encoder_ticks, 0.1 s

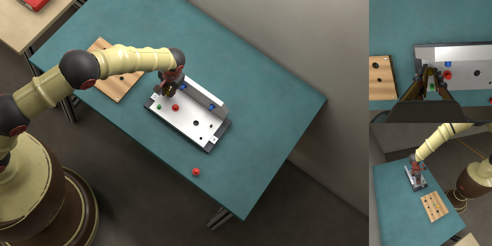R joints 19 32 32 69 0 46 -21, 668 -226 81, 0 -1 -100, 4 -100 1, 14. Torso joints 254. Base. Camera 24 -599 1783, 32 13 -94, 62 -78 10
2269,2414,2412,2832,2044,2573,1805,14,254,0,0,2048

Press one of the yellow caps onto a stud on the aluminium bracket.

2269,2423,2417,2829,2044,2561,1805,0,254,0,0,2048
